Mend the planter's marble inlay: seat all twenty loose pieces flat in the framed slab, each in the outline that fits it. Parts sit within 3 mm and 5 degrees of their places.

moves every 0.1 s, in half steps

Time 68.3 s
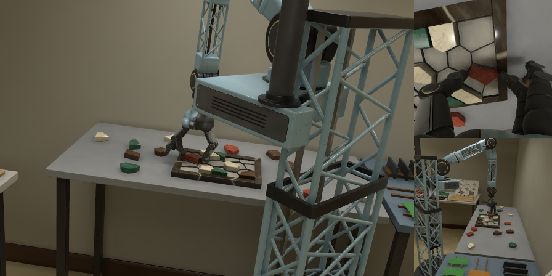C519 R505660663497600501405497531068t500454676i530598675m500544678r470595677e516476649

Rt500499500
Rt500499500m500501500
Rt500497500m500503500
hold
R500500500i500502499r500502499
Ri500514492r500516491
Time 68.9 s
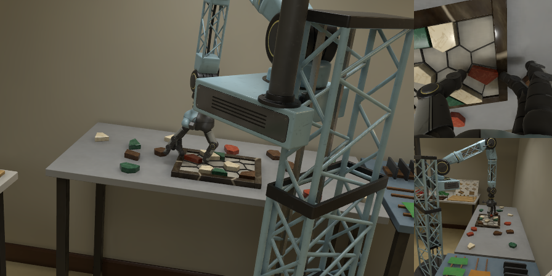C519 R505660663497600501405497531073t500451676i530599675m500547678r470595676e516476649

R500494500i500520487r500519489
R500488500i500519487r500519488
R500480500i500512491r500515489
R499476499t500499500i500509493r500512491
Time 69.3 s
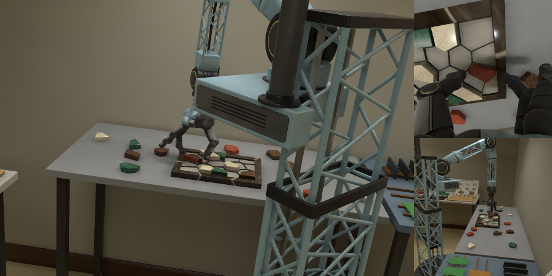C519 R505657663497600501405497531074t500451676i530620661m500547678r470618662e517474648

R490474496
R475476489i500504497r500504496
R439482473500498500500r500501499
R407490454500496500500r500501499
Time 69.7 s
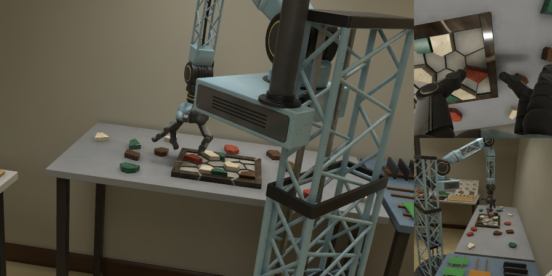C519 R496653660496600501405496530074t500450676i530623659m500547678r470624658e513470643

R380498441i500502498
R370506437500496500500
R366514436500496500500
R366518436500496500500
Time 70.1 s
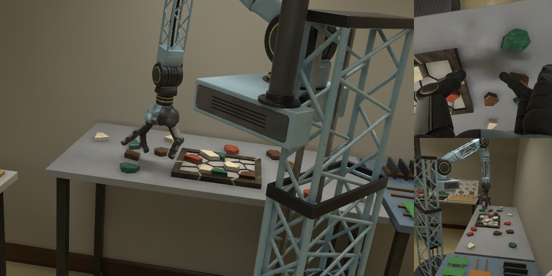C519 R469655647497600501404497528074t500450676i530623659m500548678r470625657e491472630

R373520440500496500500
R390518446e417526433
R427516463501498501500e444520452
R458510480e470516476
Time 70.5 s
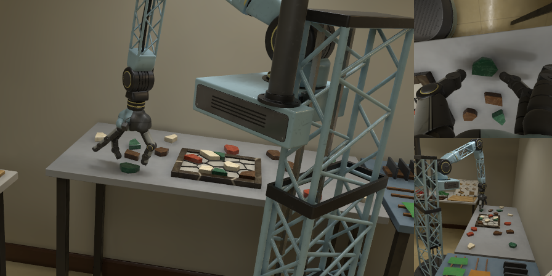C519 R449659637497600501403497526074t500450676i530623659m500548678r470625657e473477616

R486506494e492508494
Re500504503
hold
hold
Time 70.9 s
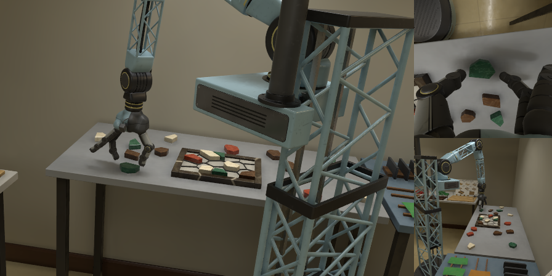C519 R448659637497600501403497526074t500450676i530623659m500548678r470625657e472478616

R500506500499498501500
R500514500
R501522501
R500522500t500502500i500502498m500498500
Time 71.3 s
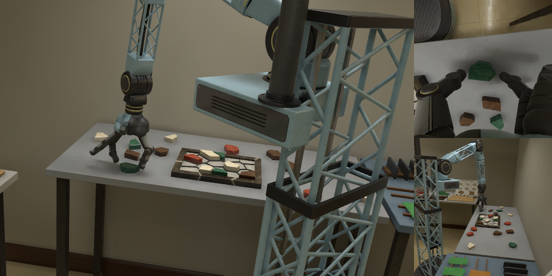C519 R448662637496600501403496525074t500450676i530623659m500548678r470625657e472480618

R500518500t500505500m500495500
R500512500t500509500m500491500
R501506501t500511500m500489500
Rt500503500m500499500
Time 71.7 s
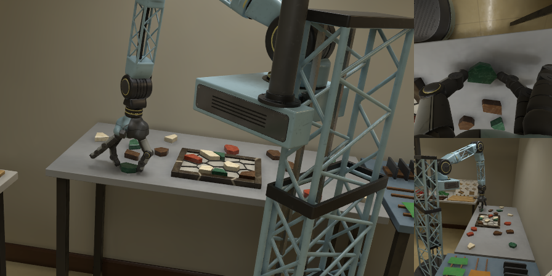C519 R448665637496600500403496525064t500456676i530622659m500542678r470625657e472483619

Rt500502499i500502498m500495499r500498502
Rt500504499i500498502m500490498r500493506
Rt500506499i500494505m500487498
R500490500t500507499i500491507m500488498r500492506
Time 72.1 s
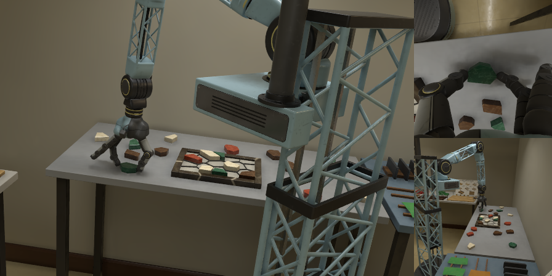C519 R449665637496600500403496525063t500456676i530618663m500541678r470619662e472483619

R500478500t500509499i500491506m500487498r500492506
R500466500i500494504r500492506
R503458500i500498501r500492505
R511456500500506500500i500501499r500492505
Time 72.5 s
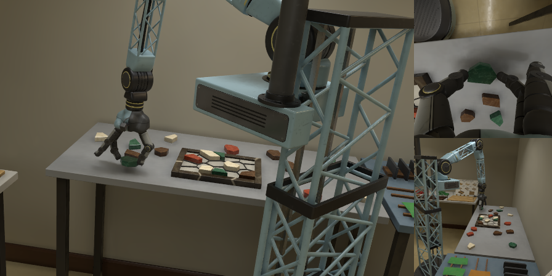C519 R449659637496600501403496525062t500456676i530605672m500541678r470610668e473477617

R527458502500518500500r500492505
R564468507500542500500r500492505
R599480512499564499500r500492504
R627492515499582499500
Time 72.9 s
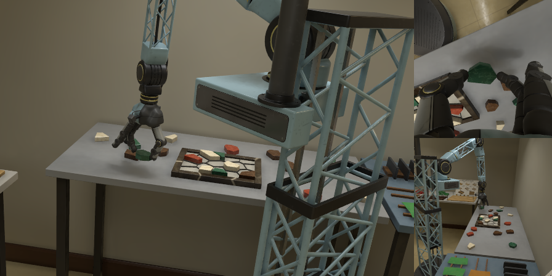C519 R461652638497600502414496551062t500456676i530603674m500541678r470601674e480469618

R640498516500590500500
R643500516500592500500r500496501
R640498516500590500500
R640500516499590499500e604496571
